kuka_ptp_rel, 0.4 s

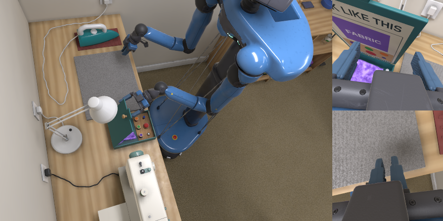R joints 17 -7 120 4 -90 -11, 458 -311 1019, 40 -4 -91, -9 -100 1, 14. L joints -29 -7 112 -53 -54 55, 557 114 1109, 92 22 -31, 24 -97 0, 94. Torso joints 831. Base. Camera 730 617 2375, -28 -32 -91, -94 29 19

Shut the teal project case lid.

R: PTP_REL {A1 -0.06, A2 0.11, A3 -0.16, A4 -0.04, A5 0.01, A6 0.05}
L: PTP_REL {A1 -3.16, A2 -14.84, A3 8.46, A4 0.60, A5 8.56, A6 1.50}
